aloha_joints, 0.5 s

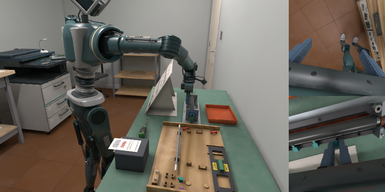R joints 95 68 -122 92 -88 63 73, 435 -423 82, -1 1 -100, -77 -63 0, 12. L joints -31 114 32 121 107 -79 42, 367 328 270, 0 0 -100, 0 -100 0, 110. Torso joints 509. Base. Camera -447 -1125 532, 58 73 -35, 78 -62 -1
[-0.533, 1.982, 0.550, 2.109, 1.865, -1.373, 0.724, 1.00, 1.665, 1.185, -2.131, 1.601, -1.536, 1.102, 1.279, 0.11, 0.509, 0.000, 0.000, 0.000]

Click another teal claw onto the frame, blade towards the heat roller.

[-0.533, 1.982, 0.550, 2.109, 1.865, -1.373, 0.724, 1.00, 1.636, 1.176, -2.134, 1.586, -1.541, 1.069, 1.280, 0.00, 0.510, 0.000, 0.000, 0.000]
